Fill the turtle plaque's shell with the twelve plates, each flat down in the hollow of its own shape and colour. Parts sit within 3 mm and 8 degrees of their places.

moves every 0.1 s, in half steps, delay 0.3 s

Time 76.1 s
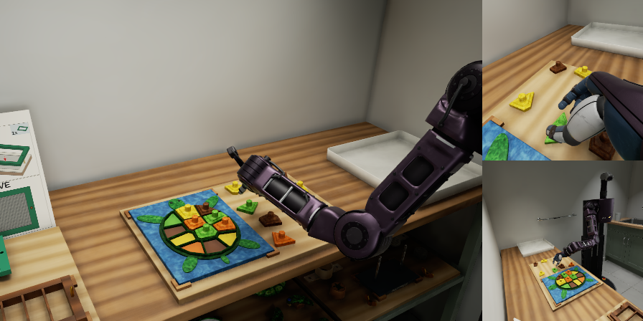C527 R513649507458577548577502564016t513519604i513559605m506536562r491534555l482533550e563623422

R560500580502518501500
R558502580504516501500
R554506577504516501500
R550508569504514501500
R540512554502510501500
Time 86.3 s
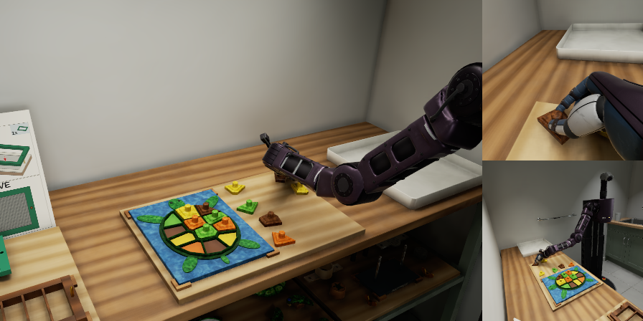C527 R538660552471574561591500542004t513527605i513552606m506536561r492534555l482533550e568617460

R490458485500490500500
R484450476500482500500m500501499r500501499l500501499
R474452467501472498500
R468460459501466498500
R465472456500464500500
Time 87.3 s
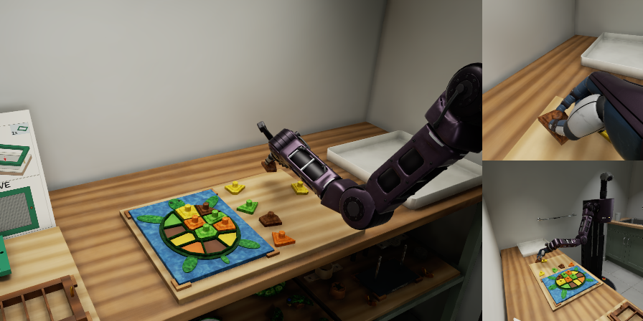C527 R527645540453574547571500570004t513527605i513552605m506537558r492534551l482534546e571624447

R463500456500462500500
R462500458500462500500
R462498458499462502500
R463498456499462502500
R461498455500462500500
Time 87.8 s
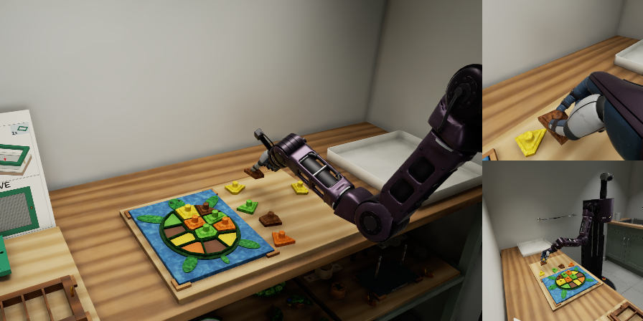C527 R516645527439574529542500591004t513527605i513552605m506537558r492534551l482534546e579628445

R462500458500462500500
R462500458500462500500
R462498458500462500500e518494532
R461498457500462500500e514492536
R461498457498464501500e508490536
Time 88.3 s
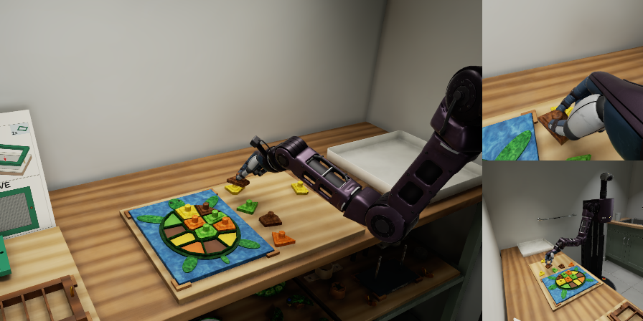C527 R506645515433574506508500600004t513527605i513552605m506537558r492534551l482534546e585629447

R461498457498464501500
R461498457500462500500
R461498457500462500500
R461498457500462500500
R461500457500462500500
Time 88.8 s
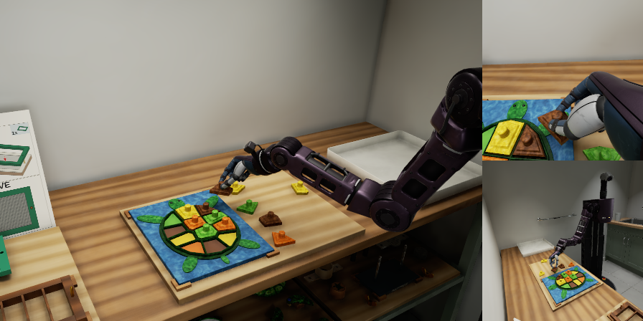C527 R495645503435574482474500596004t513527605i513552605m506537558r492534551l482534546e588627455

R458498458500462500500
R458498458500462500500
R459498456499462502500
R459502456498462501500
R459506456500462500500
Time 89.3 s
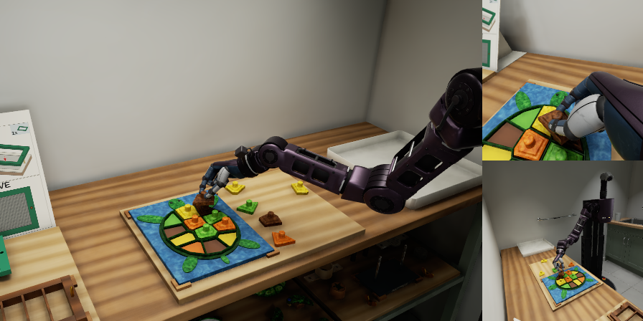C527 R484645491446574461442500581004t513527605i513552605m506537558r492534551l482534546e584621464

R460512459500464500500
R463520464500468500500
R473526471500476500500
R483528480500484500500
R493518489
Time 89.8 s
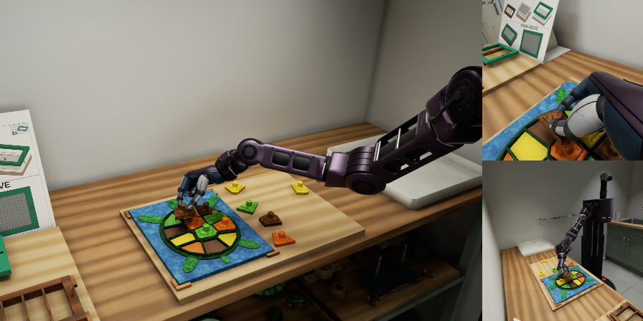C527 R473647479462574444417500556004t513527605i513552605m506537558r492534551l482534546e573614469

hold
hold
hold
hold
R501502498502494501500
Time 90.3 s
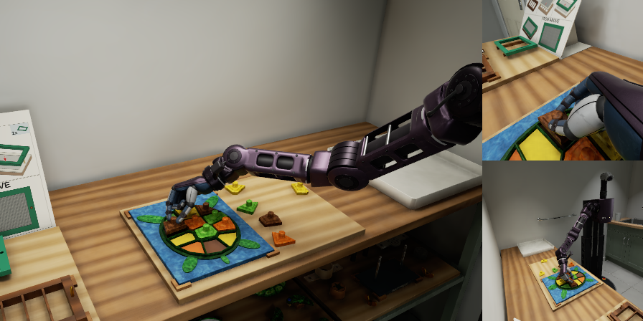C527 R468653474470574439410500545004t513527605i513552605m506537558r492534551l482534546e564610466

R501506498502490501500
R501508498500492500500
R501510498
R502508499
R502506499t501503499i501497499
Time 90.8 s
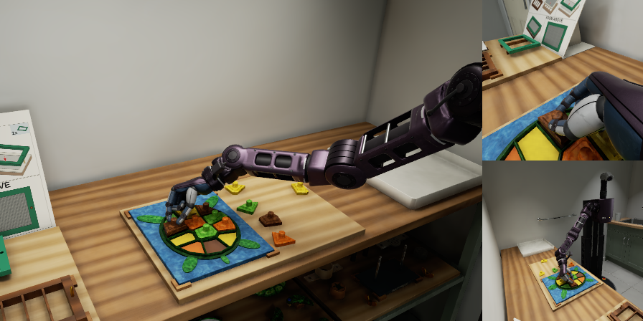C527 R468654474473574439409500541004t513527605i513552605m506537558r492534551l482534546e563609466

R502504499t500501500i500499500
R501502498t500499500i500501500
Rt500497500i500503500
Rt500495500i500505500
Rt500494500i500507500m500500502r500500502l500500501
